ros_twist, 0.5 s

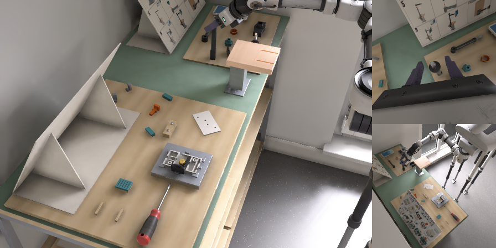R 785 -360 1003, 69 -18 -70, -26 -97 0, 54. Base. Camera 402 960 1841, 25 -67 -70, -94 -34 0

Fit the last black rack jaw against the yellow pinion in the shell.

twist: {linear: {x: -0.025, y: 0.007, z: 0.026}, angular: {x: 0.00, y: 0.00, z: 0.00}}
gripper: {position: 0.054}
cmd_vel: {linear: {x: 0.000, y: 0.000}, angular: {z: 0.000}}
